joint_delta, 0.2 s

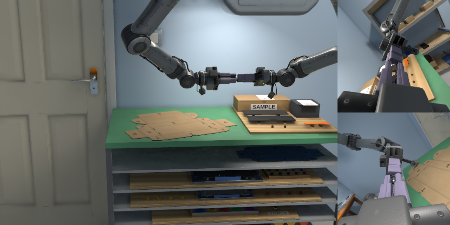R joints 13 33 -46 84 -48 38 36, 359 -11 1109, -1 100 0, 88 1 -47, 9. L joints 22 41 -65 87 -26 43 -27, 359 18 1109, 0 -100 0, -68 0 -73, 12. Torso joints 710. Base. Camera -1481 428 1442, 96 -6 -25, -7 -100 0

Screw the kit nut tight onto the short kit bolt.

R479478551493452478698497 L533514440508559507270497 B500500500
